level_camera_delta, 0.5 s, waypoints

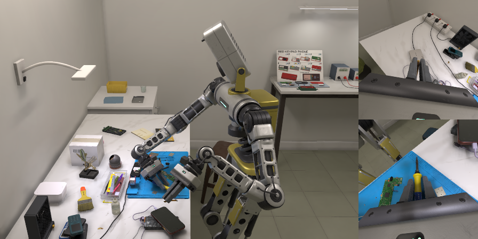R -68 964 1404, 63 64 -43, -56 0 -83, 25. L -40 750 1016, -66 58 -47, -58 1 82, 8. Base. Camera 991, 0 40 92, 100 0 0

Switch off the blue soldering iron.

R451464535505500507507 L500500500500500500499 B500500500
